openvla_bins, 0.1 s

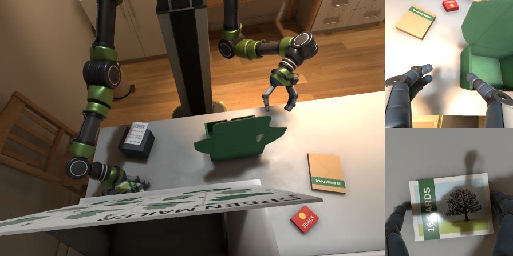R -263 272 817, 26 76 59, -88 45 -18, 126, tips 0 -89 137, 12 88 138, -12 88 138. L 341 -82 802, 3 94 35, -100 6 -7, 65, tips 0 43 146, 12 -39 147, -12 -39 147. Base. Camera 806, -12 -54 -83

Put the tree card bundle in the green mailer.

128 128 128 128 128 128 255 128 128 128 128 128 128 128 128 128 128 128 128 128 128 128 107 128 128 128 128 128 128 128 128 128 128 128 128
